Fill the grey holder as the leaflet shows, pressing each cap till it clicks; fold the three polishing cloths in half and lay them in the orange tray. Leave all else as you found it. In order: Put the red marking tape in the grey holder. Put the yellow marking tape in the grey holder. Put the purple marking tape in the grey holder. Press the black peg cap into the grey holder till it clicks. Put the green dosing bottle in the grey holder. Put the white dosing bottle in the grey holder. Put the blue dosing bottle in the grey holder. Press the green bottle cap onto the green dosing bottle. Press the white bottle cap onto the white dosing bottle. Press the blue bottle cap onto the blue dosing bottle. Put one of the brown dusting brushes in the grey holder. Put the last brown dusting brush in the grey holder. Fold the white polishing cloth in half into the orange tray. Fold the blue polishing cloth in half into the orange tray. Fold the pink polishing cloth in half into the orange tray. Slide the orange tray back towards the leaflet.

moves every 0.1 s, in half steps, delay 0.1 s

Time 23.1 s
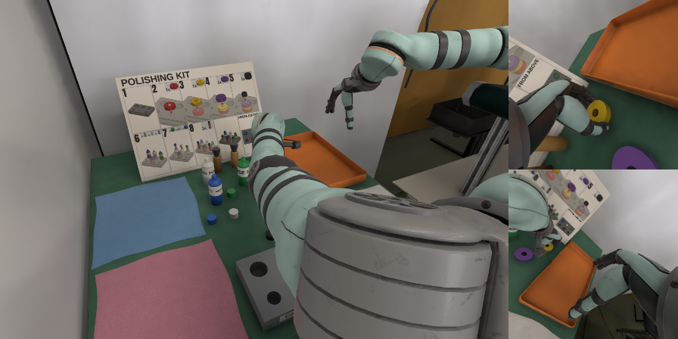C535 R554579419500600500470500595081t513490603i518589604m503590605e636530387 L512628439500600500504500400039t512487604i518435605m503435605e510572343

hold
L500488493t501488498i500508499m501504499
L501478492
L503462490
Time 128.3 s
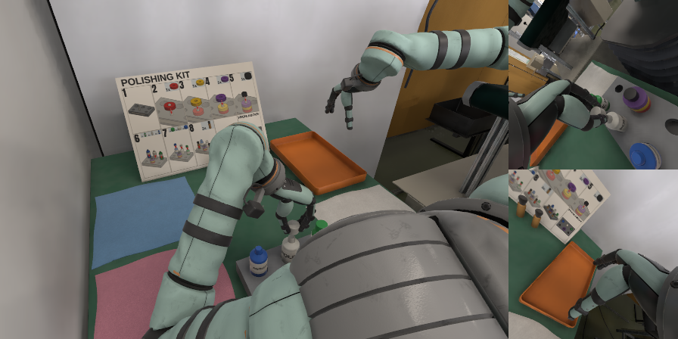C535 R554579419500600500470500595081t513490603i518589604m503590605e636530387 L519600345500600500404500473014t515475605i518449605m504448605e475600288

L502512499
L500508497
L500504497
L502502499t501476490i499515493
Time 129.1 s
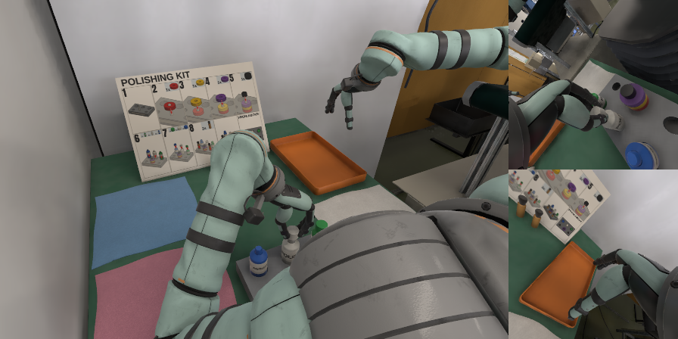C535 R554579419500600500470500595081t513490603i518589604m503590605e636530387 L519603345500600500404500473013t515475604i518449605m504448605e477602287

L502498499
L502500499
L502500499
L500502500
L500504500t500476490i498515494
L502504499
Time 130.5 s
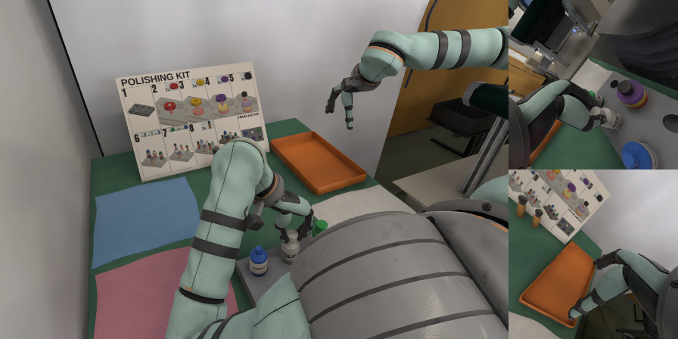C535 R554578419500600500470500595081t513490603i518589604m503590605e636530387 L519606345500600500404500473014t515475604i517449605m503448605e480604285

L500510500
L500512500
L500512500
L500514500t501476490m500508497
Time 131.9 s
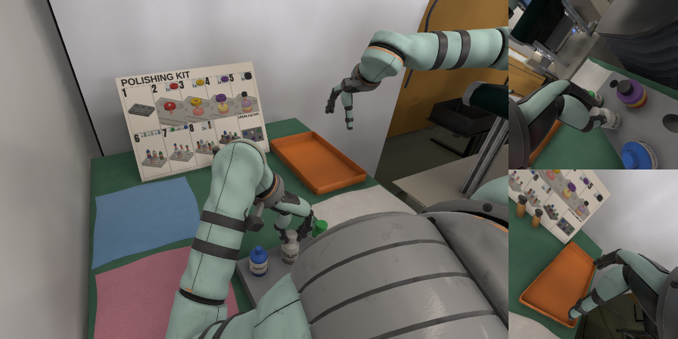C535 R554579419500600500470500595081t513490603i518589604m503590605e636530387 L519606345500600500404500473014t514475604i516450605m503448605e480604286

L500492497
L502492499
L502492499
hold
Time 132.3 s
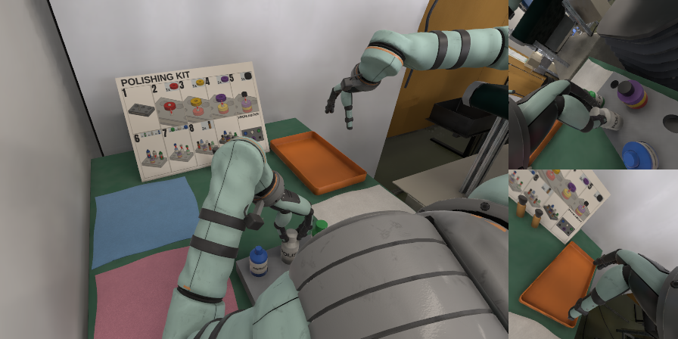C535 R554579419500600500470500595081t513490603i518589604m503590605e636530387 L519605345500600500404500473014t514475604i516450605m503448605e479603286

hold
hold
L500500497
hold
L502502499
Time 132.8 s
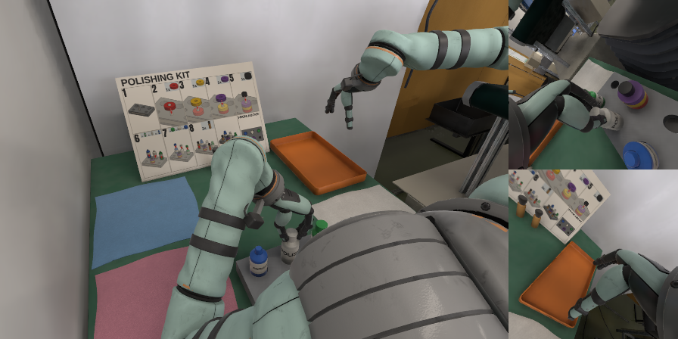C535 R554579419500600500470500595081t513490603i518589604m503590605e636530387 L519606345500600500404500473014t514475604i516450605m503448605e479603286

L502504499
L500502497
L500500497
hold
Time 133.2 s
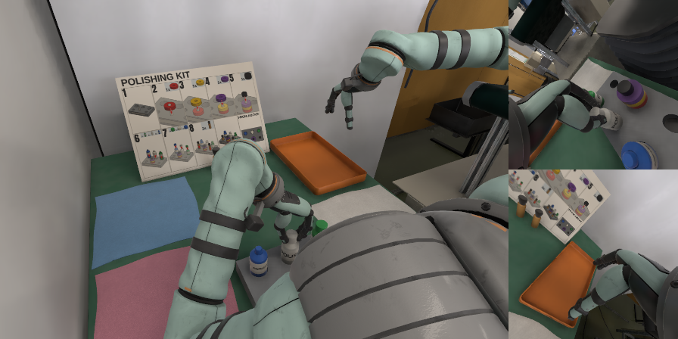C535 R554579419500600500470500595081t513490603i518589604m503590605e636530387 L519606345500600500404500473014t514475604i516450605m503448605e480604285

hold
Lt501487497i500507498m501504499
Lt500499500i500501500m500501500
Lt500501500i500499500m500499500
Lt500501500i500498500m500498500
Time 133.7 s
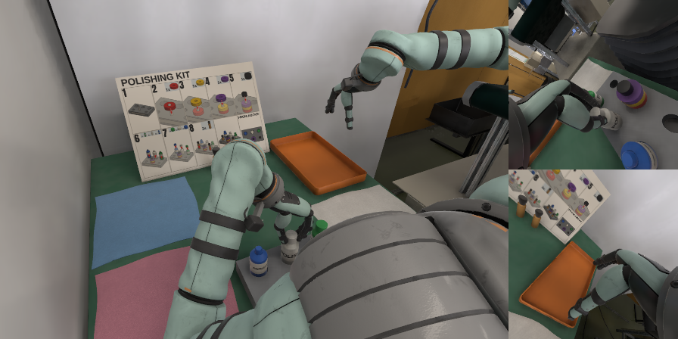C535 R554579419500600500470500595081t513490603i518589604m503590605e636530387 L519607345500600500404500473018t514478605i516448605m503447605e479604285

Lt500501500i500498500m500497500
Lt500502500i500497500m500497500
Lt499508499i500491500m500491500
Lt499508500i501490500m500490500
Lt499506500i501492500m501492500
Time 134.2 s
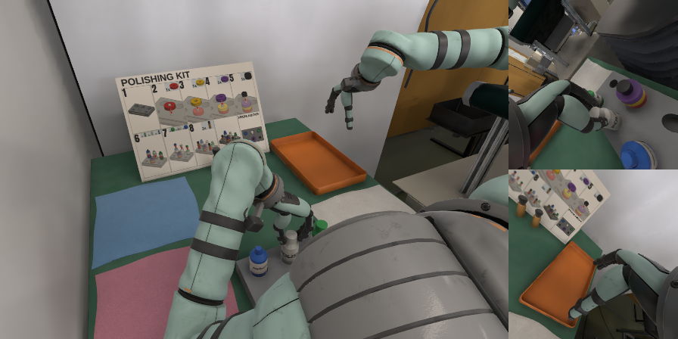C535 R554579419500600500470500595081t513490603i518589604m503590605e636530387 L519607345500600499404500473032t513484604i517440605m503439605e480604285

hold
Li500498500
hold
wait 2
L502490499
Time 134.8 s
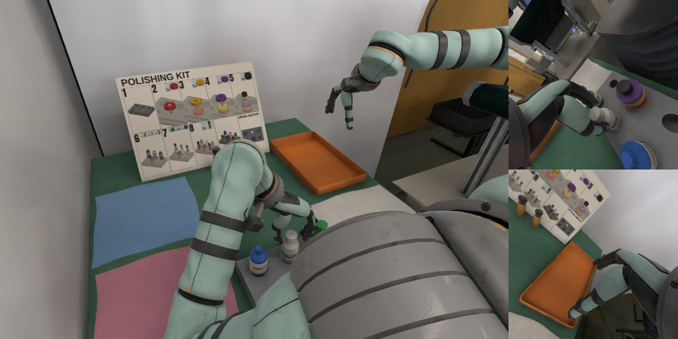C535 R554579419500600500470500595081t513490603i518589604m503590605e636530387 L519607345500600500404500473038t513486604i517436605m504435605e480604285

L502480499e495494511
L500468497502502499500
L497458502
L478462518500496500500
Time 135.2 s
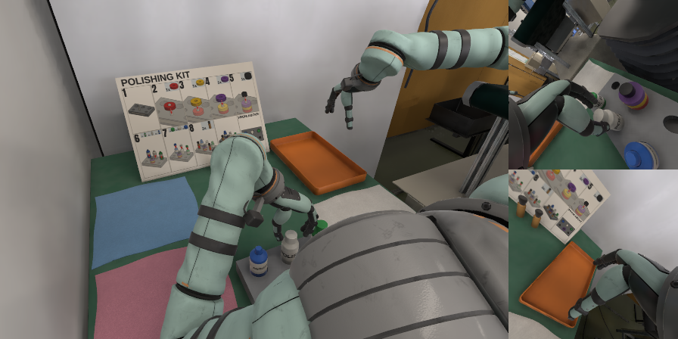C535 R554579419500600500470500595081t513490603i518589604m503590605e636530387 L519601345500600500403500474038t513486604i517436605m504435605e476600288

L458472534500490500500e481478525
L444486549500486500500e492486523
L436496555500484500500e497490524
L433502557500482500500e502492523
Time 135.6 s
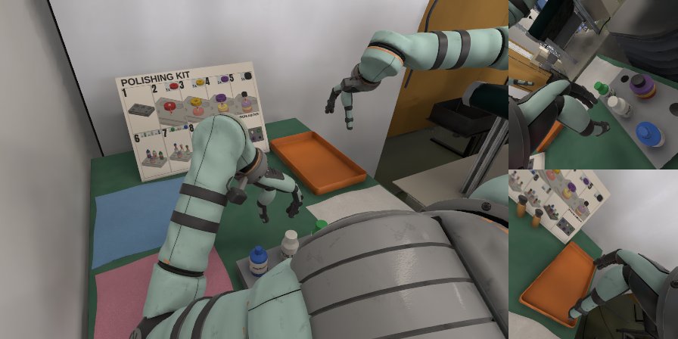C535 R554579419500600500470500595081t513490603i518589604m503590605e636530387 L507597356501600500406500465038t513486604i517436605m504435605e473596293

L431508556501482502500e506494525
L430516554501482502500e511500526
L431522551501482502500e517504527
L436526545501482502500
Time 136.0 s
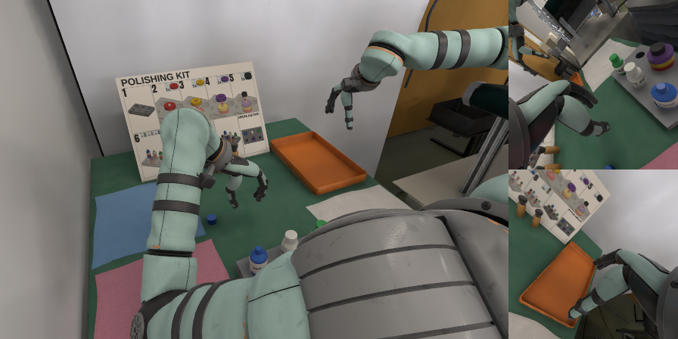C535 R554579419500600500470500595081t513490603i518589604m503590605e636530387 L491601368502600499412501452038t513486604i517436605m504435605e474596299

L440526540502482503500
L448528534502484503500
L457528530502486503500
L469532522501490502500e525508522
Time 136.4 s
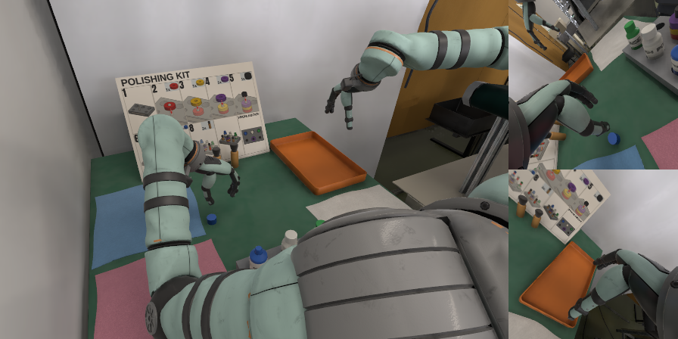C535 R554579419500600500470500595081t513490603i518589604m503590605e636530387 L480607375502600500418501443038t513486604i517436605m504435605e478596303

L479532512e524510517
L487528506501498504500
L493524505501498504500
L497516502501498502500
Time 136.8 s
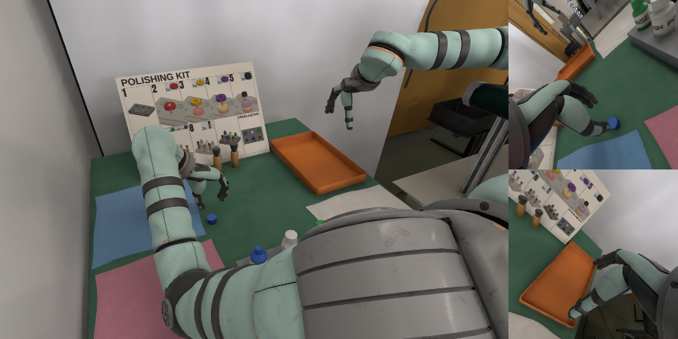C535 R554579419500600500470500595081t513490603i518589604m503590605e636530387 L475614379501600500420500440038t513486604i517436605m504435605e481598306

L499508498
hold
hold
hold
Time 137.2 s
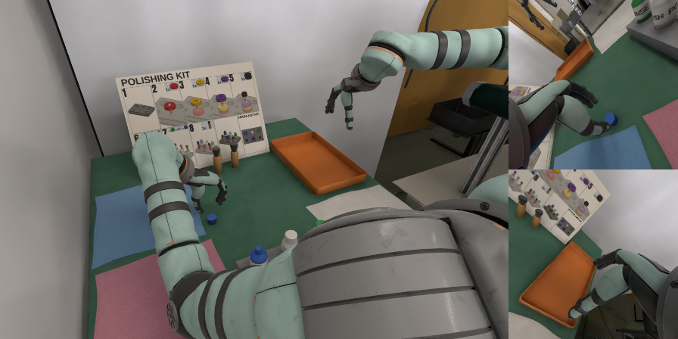C535 R554579419500600500470500595081t513490603i518589604m503590605e636530387 L474616379500600500420500440038t513486604i517436605m504435605e482598305

L502504499
L502512499
L503520498
L502526496
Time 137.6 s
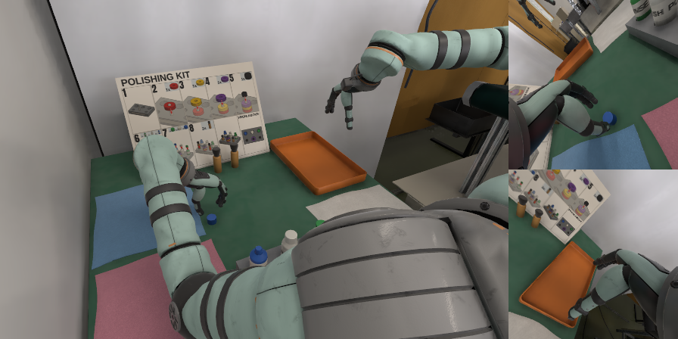C535 R554579419500600500470500595081t513490603i518589604m503590605e636530387 L474621379500600500420500440038t513486604i517436605m504435605e483599305

L500528497498498501500
L500524497
L500518497
L502512499
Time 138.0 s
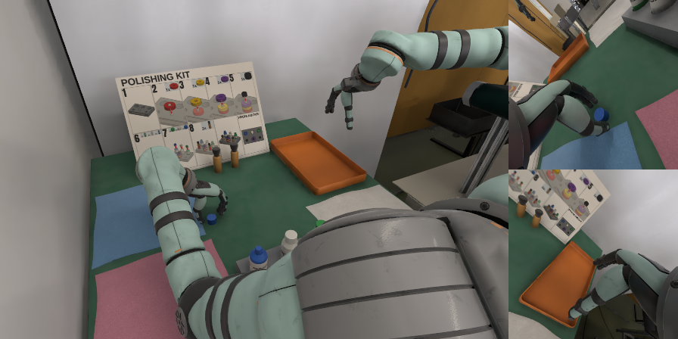C535 R554579419500600500470500595081t513490603i518589604m503590605e636530387 L474626379500600499421500439038t513486604i517436605m504435605e485601305

L502508499e512504506
Le509502506
L502498499501500502500
hold
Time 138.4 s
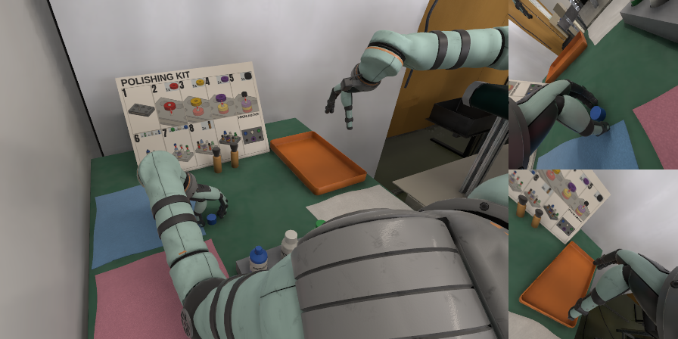C535 R554579419500600500470500595081t513490603i518589604m503590605e636530387 L474627379500600500421500439038t513486604i517436605m504435605e487601305

hold
Lt500497500i501502500m500502500
Lt500495500i501504500m500505500
Lt500495500
Lt500495500i500504500m500505500
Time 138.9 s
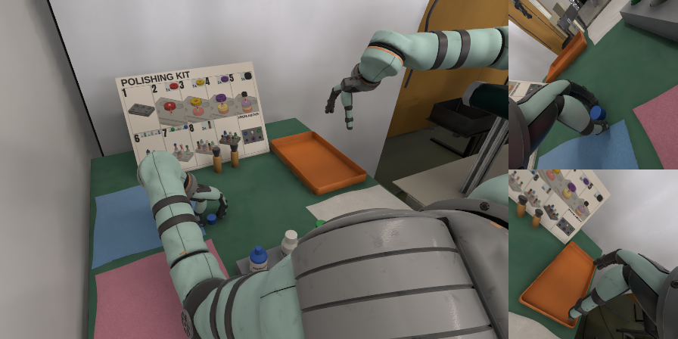C535 R554579419500600500470500595081t513490603i518589604m503590605e636530387 L474627379500600500421500439030t513482604i518439605m504439605e487602305

Lt500496500i500504500m500505500
Lt500496500m500505500
Lt499496500i500504500m500505500
Lt499496500i500504500m500505500
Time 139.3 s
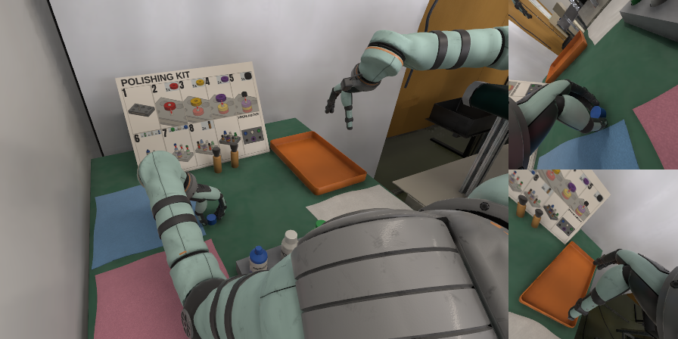C535 R554579419500600500470500595081t513490603i518589604m503590605e636530387 L474627379500600500421500439022t513478605i518443605m504445605e487602305

Lt500496500m500505500
Lt500501500i500504500m500499500
hold
L500498497i500504500m500499499
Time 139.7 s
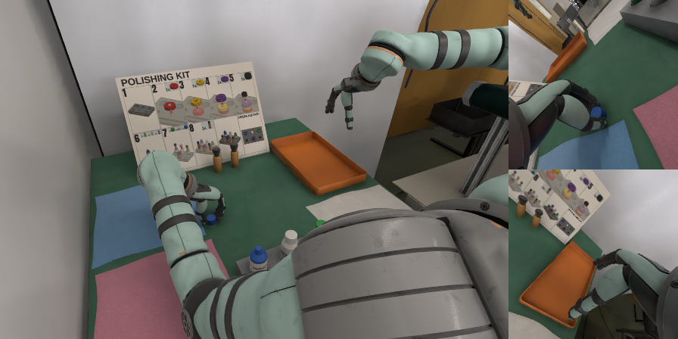C535 R554579419500600500470500595081t513490603i518589604m503590605e636530387 L474627379500600500421500439020t513479605i518447605m503445606e487602305

Lt500492498i499501499m500503499
Lt501486497i499505498m500506499
hold
Lt501487497i500507498m500506498
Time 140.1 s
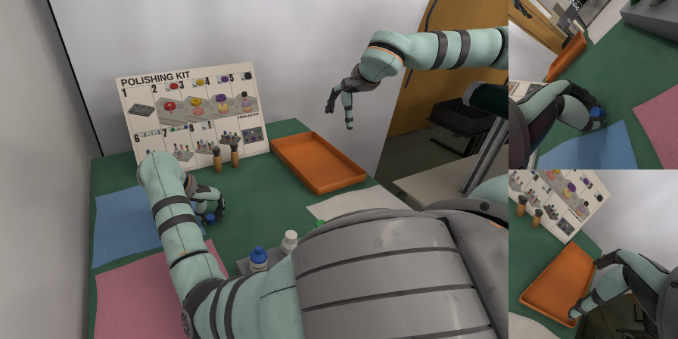C535 R554579419500600500470500595081t513490603i518589604m503590605e636530387 L474628379500600500421500439015t513475604i517448605m503446606e487602305

Lt501486496i500509497m500507497
Lt501484495i500510497m501508497
Lt501483495i499510497m501508497
L502494499t501482494
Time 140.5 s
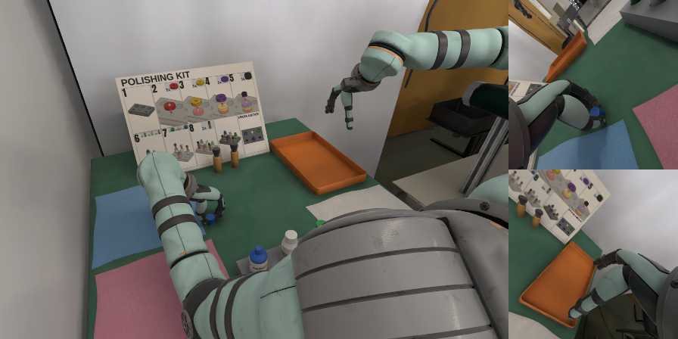C535 R554579419500600500470500595081t513490603i518589604m503590605e636530387 L474628379500600500421500439014t513475604i518449605m504446605e487602305

L503488498i499510496m500509497
L503480498
L502468496t500481494i500511496
L502452496t500480493
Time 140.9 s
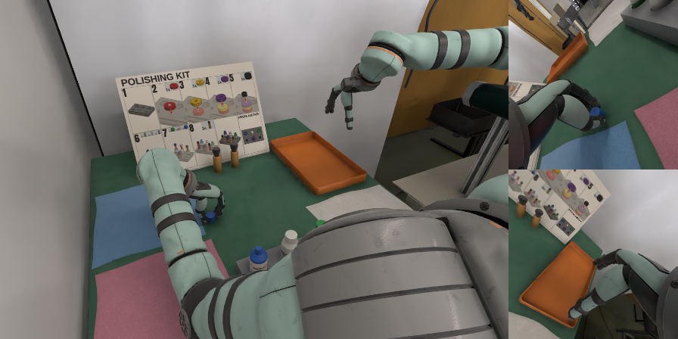C535 R554579419500600500470500595081t513490603i518589604m503590605e636530387 L474624378499600500421500439014t513475604i518449605m503447606e485601305

L504436495m501509496
L506424491t501479492i499511496m501510496e472476505
L515422480499502498500t501477491i499513495m501511495e468478496
L525426466500508497500e461480483
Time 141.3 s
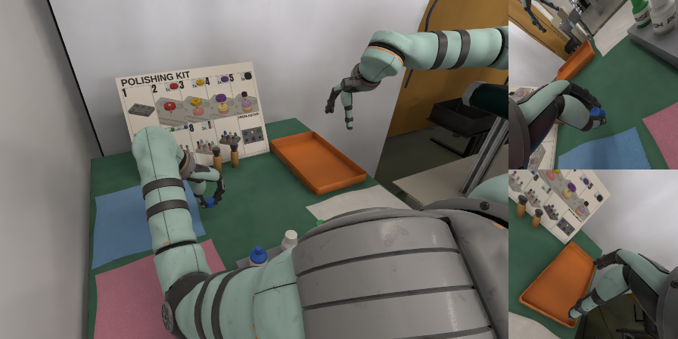C535 R554579419500600500470500595081t513490603i518589604m503590605e636530387 L477607375499600500420500440014t513475604i518450605m504446606e479596304

L536444450500516497500e464486469
L542464438499522498500i499512495e468490461
L546476436499524498500e474494460
L546484436499522498500e480496461
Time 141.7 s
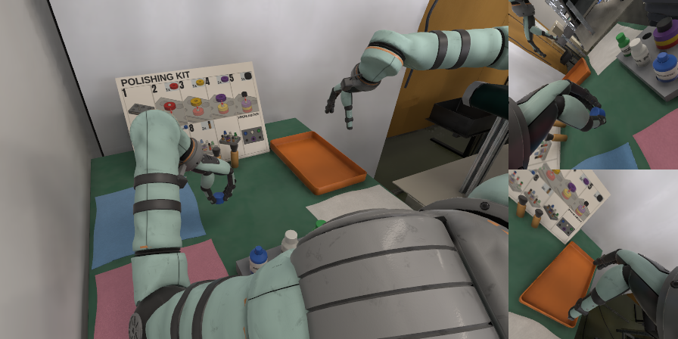C535 R554579419500600500470500595081t513490603i518589604m503590605e636530387 L486599362499600501412500453014t513475604i519450604m504446606e471594295

L543486440499520498500e485496464
L541486444498520497500e485496469
L536486448498518497500e486494473
L534486451499516498500e488496476
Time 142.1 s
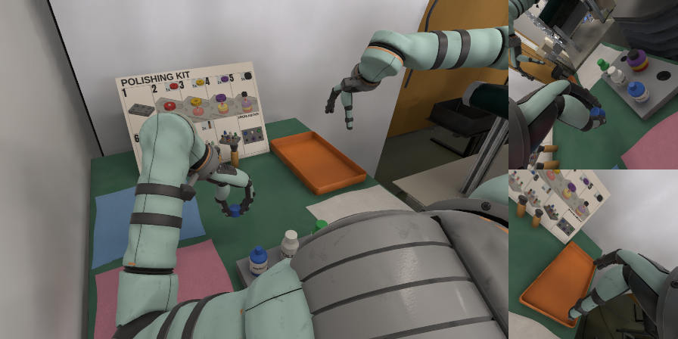C535 R554579419500600500470500595081t513490603i518589604m503590605e636530387 L494597351500600500406500466014t513475604i519450604m504446606e468594287

L532488455499514498500e491496480
L530490459499514498500e492494481
L526492464499514498500e495496486
L522496472499514498500
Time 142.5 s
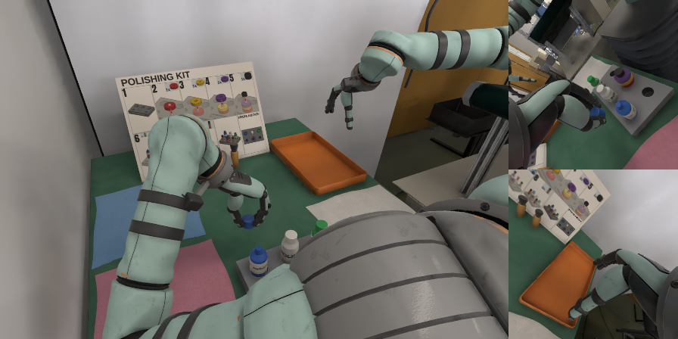C535 R554579419500600500470500595081t513490603i518589604m503590605e636530387 L499595343500600500403500475014t513475604i519450604m504446606e466593282

L517506476499510498500
L515512480
L511516485500504500500
L508518490
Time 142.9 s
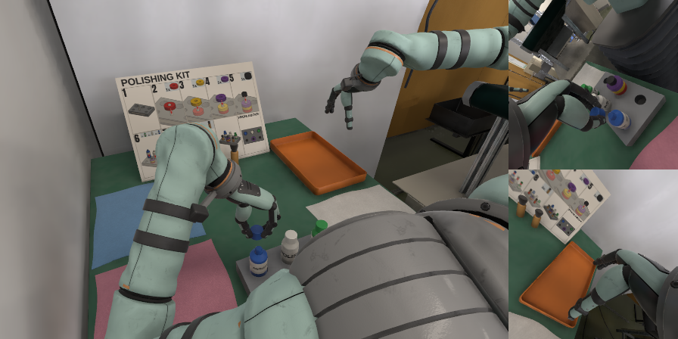C535 R554579419500600500470500595081t513490603i518589604m503590605e636530387 L502598339500600500402500480014t513475604i519450604m504446606e467595279

L505516494500502500500
L504512495
L503506498500502500500t502477491i498511496m500512494
L503502498
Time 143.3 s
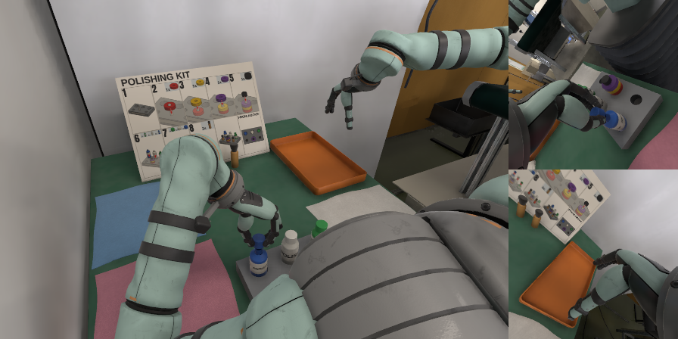C535 R554579419500600500470500595081t513490603i518589604m503590605e636530387 L503601338501600500402501482014t513475604i518450605m504447605e469597277

hold
hold
hold
L502498499
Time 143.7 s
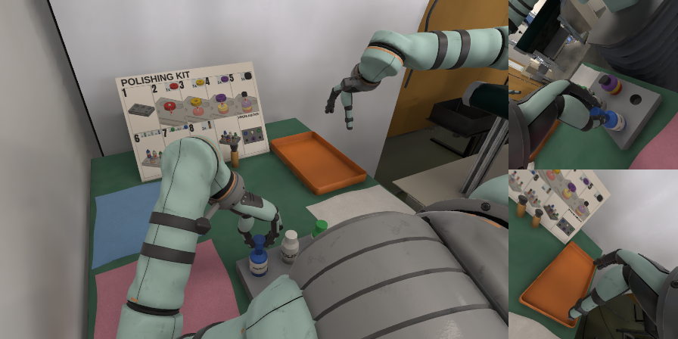C535 R554579419500600500470500595081t513490603i518589604m503590605e636530387 L503602338501600500402501482014t513474604i518450605m504447605e470597277

L502500499501500502500
L500502497503500500500
L502502496504500499500
L502502496506500501500
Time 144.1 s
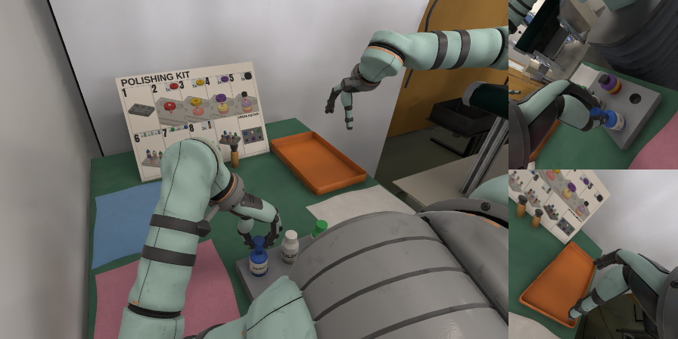C535 R554579419500600500470500595081t513490603i518589604m503590605e636530387 L503603338500600502402501482014t513474604i518450605m504447605e471598276

L502504499
L502504499
L502504499
L502504499
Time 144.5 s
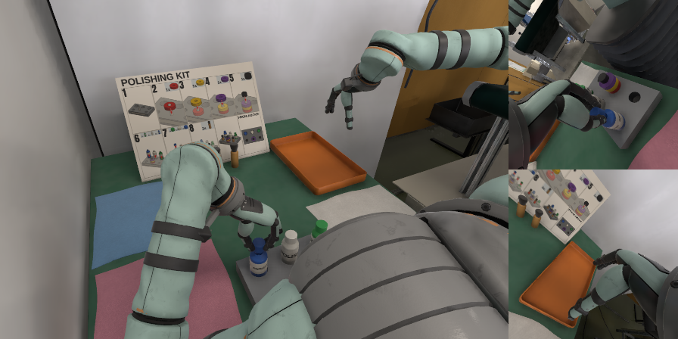C535 R554579419500600500470500595081t513490603i518589604m503590605e636530387 L503604338500600503402501482014t514474604i518450605m504447605e472600275

L502504499
L502504499
L503504498e501500494
L503506498e500500493
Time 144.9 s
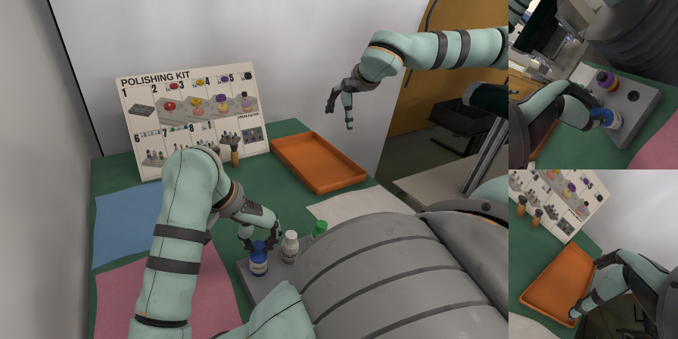C535 R554579419500600500470500595081t513490603i518589604m503590605e636530387 L503606338500600503402501482014t514474604i518450605m504447605e473600274

L500506497
L502506499
L500508500
L500510500
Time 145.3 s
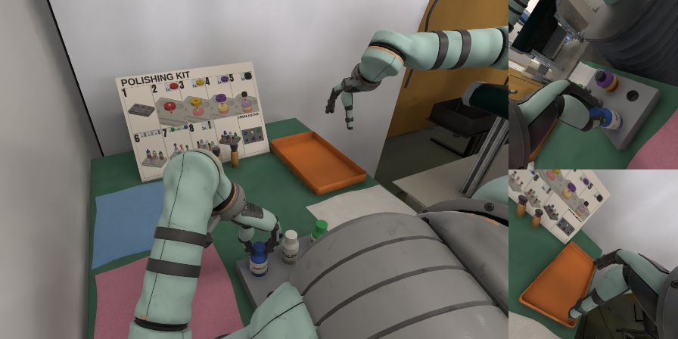C535 R554579419500600500470500595081t513490603i518589604m503590605e636530387 L503607338500600503402501482013t514475604i518450605m504447604e473600274

L502510499
L500512500500500500500
L500514500t500477491
Lt502476490i499512495m500508497
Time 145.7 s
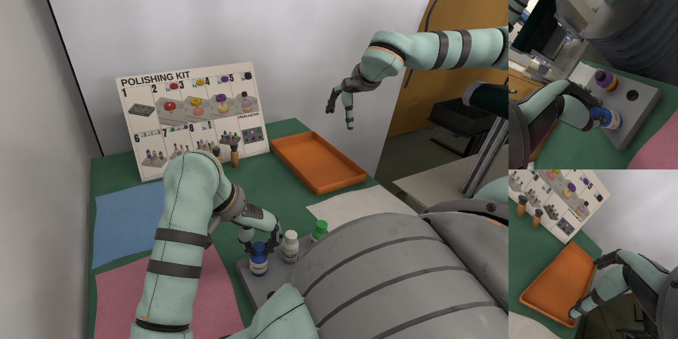C535 R555579419500600500470500595081t513490603i518589604m503590605e636530387 L503607338500600504402501482013t514475604i518451604m503448604e473600274

L500512500500500500500
hold
L499512498
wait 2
L500510500
L500508500
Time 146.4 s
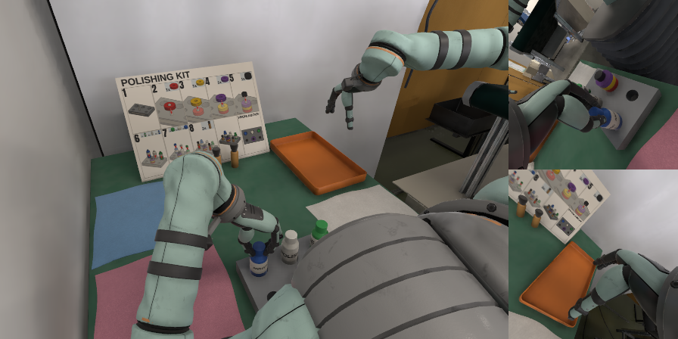C535 R554579419500600500470500595081t513490603i518589604m503590605e636530387 L503607338500600504402501482013t514475604i517451604m503448604e474601273

L500504500
L500500500
L500498500
L500494500
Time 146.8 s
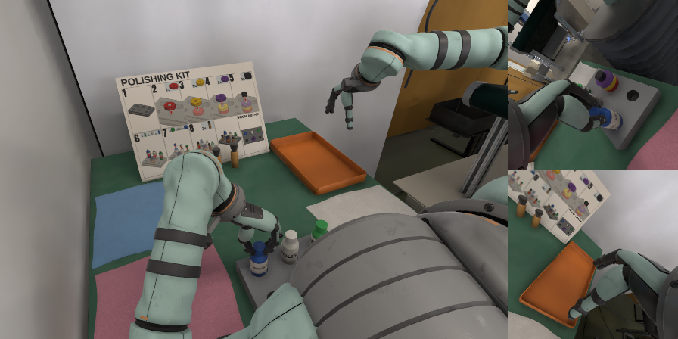C535 R554579419500600500470500595081t513490603i518589604m503590605e636530387 L503607338500600504402501482013t514475604i517450604m503447604e473600274

L500492497
L500492497
L502492499
L503494498
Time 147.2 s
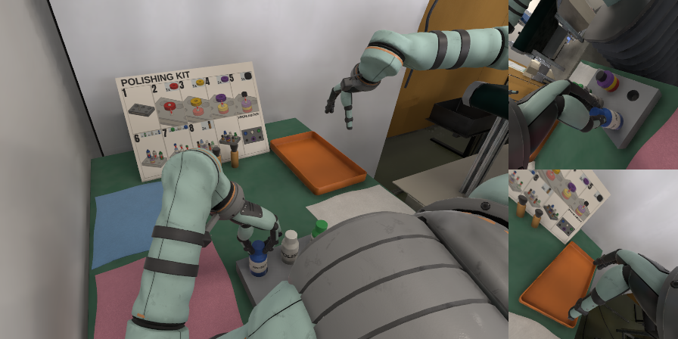C535 R554579419500600500470500595081t513490603i518589604m503590605e636530387 L503606338500600504402501482013t514475604i517450604m503447604e472599274

hold
L502496499
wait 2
L502498499
L500500497
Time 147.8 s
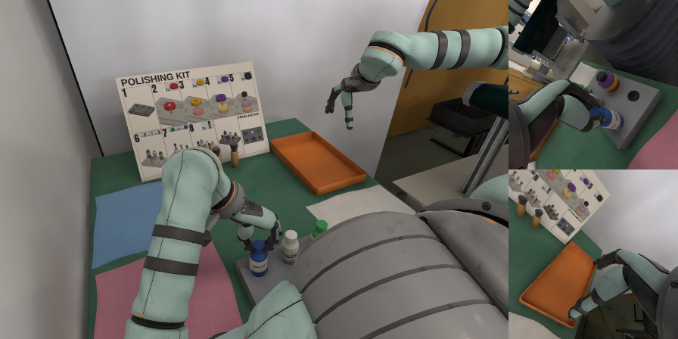C535 R554579419500600500470500595081t513490603i518589604m503590605e636530387 L503606338500600504402501482013t514475604i517450604m503447604e472599274

L502502496
L503502498
L502502499
hold
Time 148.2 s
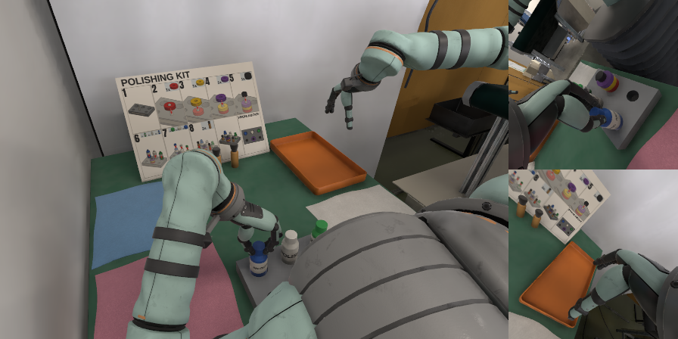C535 R554579419500600500470500595081t513490603i518589604m503590605e636530387 L503606338500600504402501482013t514475604i517450604m503447604e473600273

hold
Lt501482494i500509497m501507498
Lt500494498i500503499m500502499
Lt500501500i500499500m500499500
Lt500501500m500499500
Lt500501500i500498500m500498500
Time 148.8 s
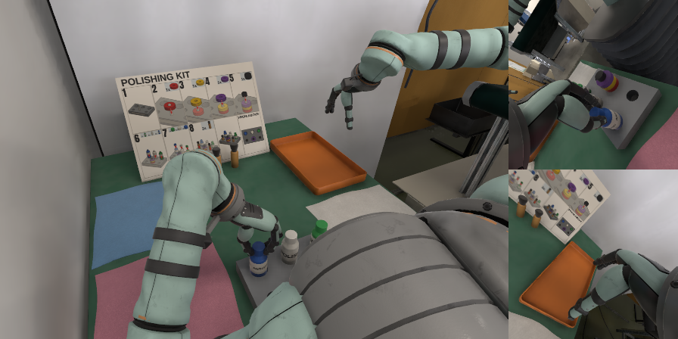C535 R554579419500600500470500595081t513490603i518589604m503590605e636530387 L503607338500600504402501482018t514477604i518448605m503445605e473600273

Lt500502500i500498500m500498500
Lt500505500i500494500m500494500
Lt499511500i500488500m500490500
Lt499509500
hold
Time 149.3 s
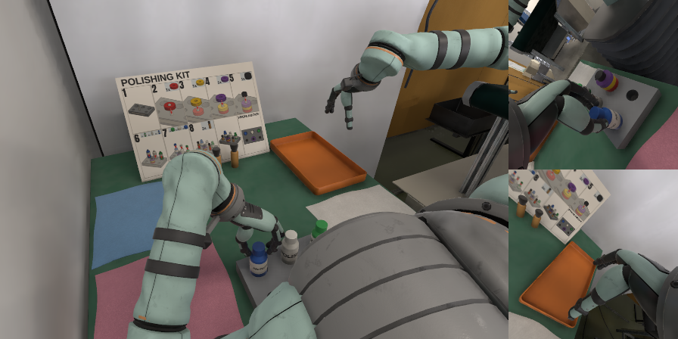C535 R554579419500600500470500595081t513490603i518589604m503590605e636530387 L503607338500600504402501482037t513486604i518437605m503436605e473600273

Lt500502500
hold
hold
Li500499500
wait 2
L503490498
L503480498
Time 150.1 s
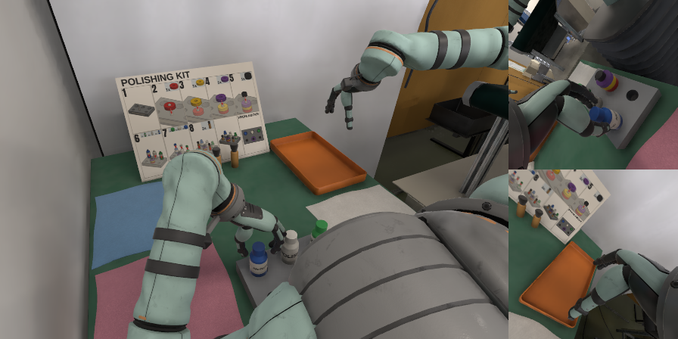C535 R554579419500600500470500595081t513490603i518589604m503590605e636530387 L503606338500600504402501482040t513487604i518435605m503435605e472600273

L502464499497500500500e477480519
L501452502496498501500e467470526
L498450514496494501500e469466532
L495456528497488500500
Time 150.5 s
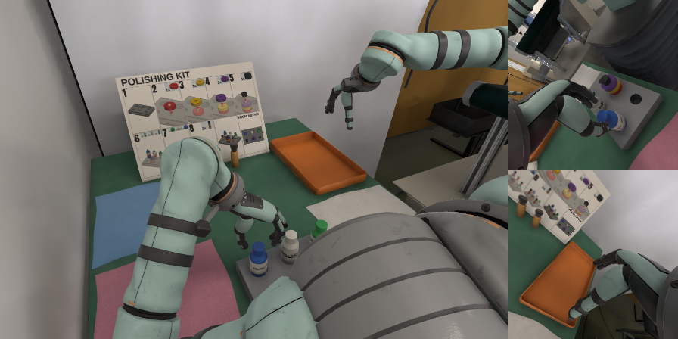C535 R554579419500600500470500595081t513490603i518589604m503590605e636530387 L503597339500600501402500480040t513487604i518434605m503435605e466593278

L492472545497478500500
L490486559499468498500
L487492565502464499500e518510543
L487494568501464502500e523512547
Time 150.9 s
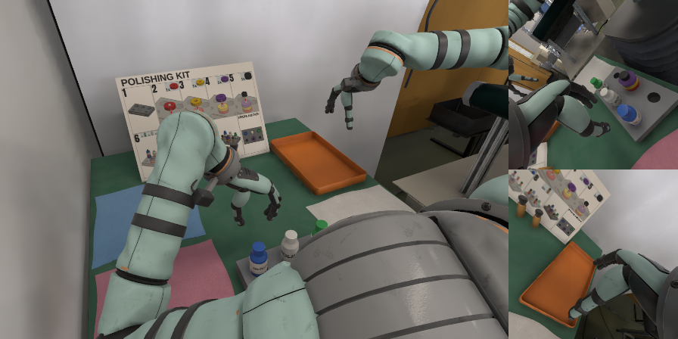C535 R554579419500600500470500595081t513490603i518589604m503590605e636530387 L500594351501600500409500459040t513487604i518434605m503435605e466592287

L488494570501464502500
L488494570503464500500
L487494568503464500500
L488494570501464502500e527506549
